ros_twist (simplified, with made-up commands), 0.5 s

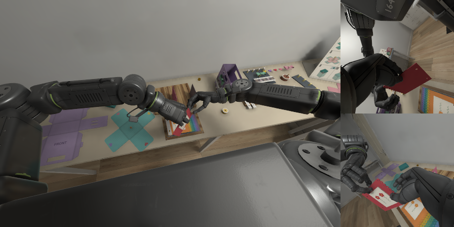R 344 -155 1018, -52 76 -38, 83 55 -2, 16, tips 13 25 104, 18 54 105, 3 54 106, -10 54 102, -24 56 92. L 292 -90 1039, 11 -42 -90, 70 68 -23, 0, tips 12 -35 104, 21 -43 105, 5 -45 105, -9 -36 47, -18 -35 43. Base. Head -12 60. Camera 119 -15 1419, 49 -10 -87, -20 -98 0

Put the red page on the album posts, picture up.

right_twist: {linear: {x: -0.017, y: 0.025, z: -0.013}, angular: {x: -0.01, y: 0.01, z: -0.02}}
right_gripper: {position: 0.016}
right_thumb: {thumb_x: 0.000, thumb_y: 0.000, thumb_z: 0.000}
right_index: {index_x: 0.000, index_y: 0.000, index_z: 0.000}
right_middle: {middle_x: 0.000, middle_y: 0.000, middle_z: 0.000}
right_ring: {ring_x: 0.000, ring_y: 0.000, ring_z: 0.000}
right_little: {little_x: 0.000, little_y: 0.000, little_z: 0.000}
left_twist: {linear: {x: -0.001, y: 0.000, z: 0.000}, angular: {x: 0.00, y: 0.00, z: 0.00}}
left_gripper: {position: 0.000}
left_thumb: {thumb_x: 0.000, thumb_y: 0.000, thumb_z: 0.000}
left_index: {index_x: 0.000, index_y: 0.000, index_z: 0.000}
left_middle: {middle_x: 0.000, middle_y: 0.000, middle_z: 0.000}
left_ring: {ring_x: 0.000, ring_y: 0.000, ring_z: 0.000}
left_little: {little_x: 0.000, little_y: 0.000, little_z: 0.000}
cmd_vel: {linear: {x: 0.000, y: 0.000}, angular: {z: 0.000}}
head: {pan: 0.00, tilt: 0.00}
